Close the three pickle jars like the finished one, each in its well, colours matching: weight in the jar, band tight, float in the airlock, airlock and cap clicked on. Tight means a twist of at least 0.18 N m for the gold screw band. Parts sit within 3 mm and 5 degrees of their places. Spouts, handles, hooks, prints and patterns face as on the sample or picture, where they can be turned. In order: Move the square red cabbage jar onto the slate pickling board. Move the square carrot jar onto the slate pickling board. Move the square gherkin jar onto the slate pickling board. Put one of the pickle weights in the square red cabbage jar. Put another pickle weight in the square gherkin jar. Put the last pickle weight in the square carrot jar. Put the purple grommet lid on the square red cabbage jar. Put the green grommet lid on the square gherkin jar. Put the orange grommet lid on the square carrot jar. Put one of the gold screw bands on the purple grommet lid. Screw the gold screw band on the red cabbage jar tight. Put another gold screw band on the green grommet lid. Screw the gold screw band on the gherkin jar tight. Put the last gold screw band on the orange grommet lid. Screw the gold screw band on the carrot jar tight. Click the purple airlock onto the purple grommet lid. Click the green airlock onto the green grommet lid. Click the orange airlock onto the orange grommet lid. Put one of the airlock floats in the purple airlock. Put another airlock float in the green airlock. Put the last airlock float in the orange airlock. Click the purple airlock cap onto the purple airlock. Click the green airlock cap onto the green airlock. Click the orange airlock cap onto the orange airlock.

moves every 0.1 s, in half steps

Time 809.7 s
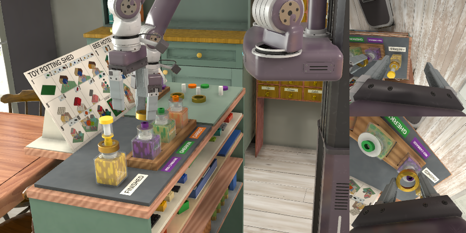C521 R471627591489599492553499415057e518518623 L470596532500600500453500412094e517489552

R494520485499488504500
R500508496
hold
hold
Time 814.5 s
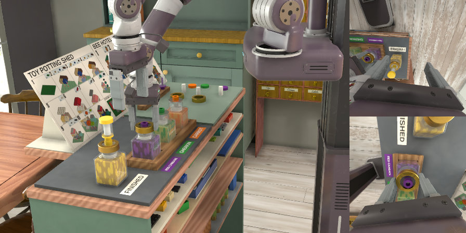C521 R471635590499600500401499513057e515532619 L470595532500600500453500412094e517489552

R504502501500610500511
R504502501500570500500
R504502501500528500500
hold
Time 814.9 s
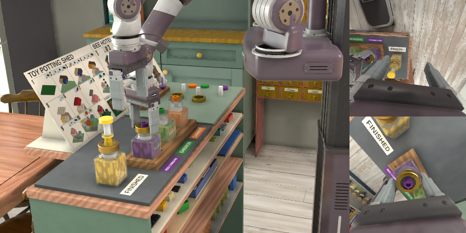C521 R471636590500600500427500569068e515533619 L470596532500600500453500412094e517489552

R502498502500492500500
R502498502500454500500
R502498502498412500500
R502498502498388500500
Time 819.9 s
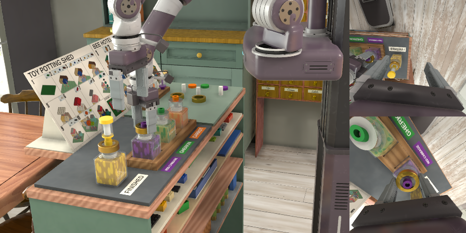C521 R471636590499600500556500417056e515532619 L470595532500600500453500412094e517489552

R502500502500616500500
R502500502500616500500
R504500501500616500500
R504500501500618500500
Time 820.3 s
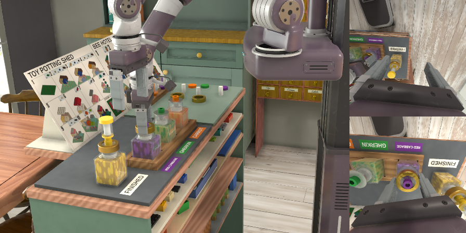C521 R471636590499600500477500403056e515533619 L470595532500600500453500412094e517489552

R502500502500616500500
R502500502500616500500
R502500502500616500500
R502500502500616500500
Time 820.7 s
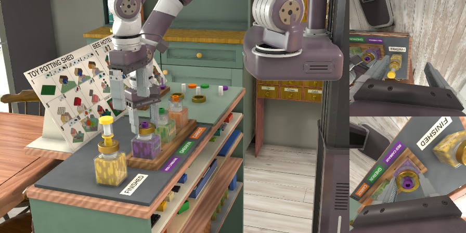C521 R471636590499600500412500452056e515533619 L470595532500600500453500412094e517489552

R502500502500618500500
R502500500500616500500
R502500500500618500500
R502500500500614500500
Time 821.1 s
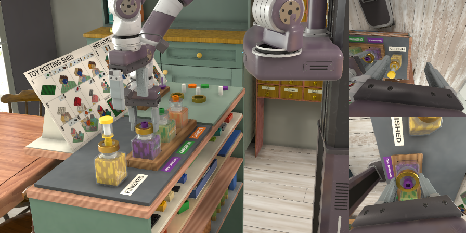C521 R471636590500600500406500534056e515533619 L470595532500600500453500412094e517489552

R502500502500608500500
R502500502500570500500
hold
hold
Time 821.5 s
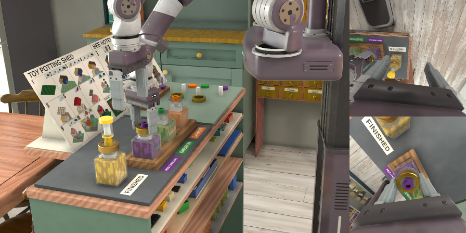C521 R471636590500600501426499567057e515534619 L470596532500600500453500412094e517489552

R504498501498506500500
hold
hold
R504498501500504500517
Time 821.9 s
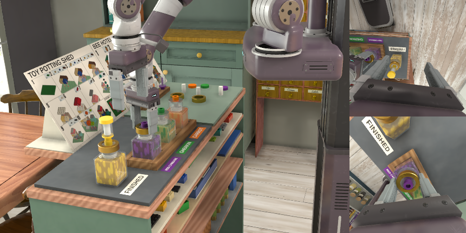C521 R471636590499600500426500567057e515533619 L470596532500600500453500412094e517489552

hold
hold
hold
R502494504
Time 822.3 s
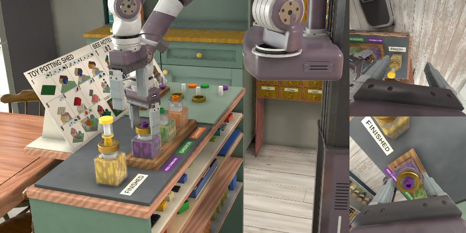C521 R471636590500600500427500568074e515533619 L470595532500600500453500412094e517489552

R502470502
R503446508500498500500
R507446539500488500500
R514462577500474498500
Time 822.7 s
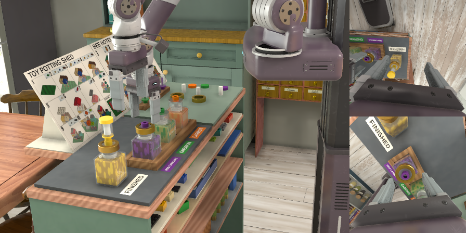C521 R471628593499600500425499566074e516525622 L470596532500600500453500412094e517489552

R518480600500468498500
R519490608500466500500
R520498610500466500500
R520498612500466500500
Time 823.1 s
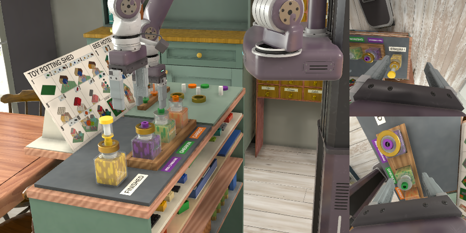C521 R475626617500600499410500544074e515515633 L470595533500600500453500412094e517489552

R520498612502466500500e487470558 Le498504498
R520498612502466500500
R520500612502466500500
R520500612502466500500
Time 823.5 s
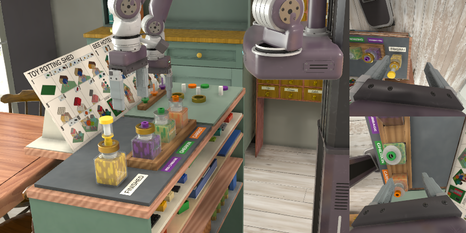C521 R479626637499600499403499524074e514509646 L470596532500600500453500412094e517489552

R518500611500466500500
R518500615500466500500
R520504614502466500500
R520508612502466500500
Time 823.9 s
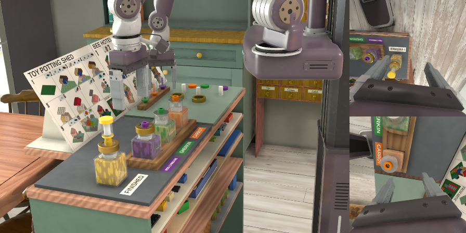C521 R483627662499600499400499497074e513506661 L470595532500600500453500412094e517489552

R520516610502466500500
R518522611502466500500
R517528609502466500500
R519530608500466500500
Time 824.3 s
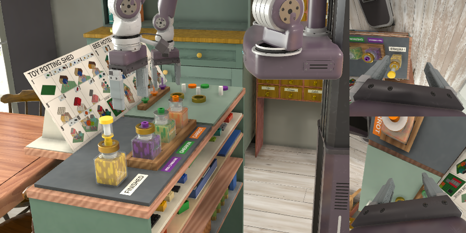C521 R486631684500600499404500473074e513509676 L470595532500600500453500412094e517489552

R519532608500466500500
R519532606502466500500
R517532609502464500500
R517532607502466500500
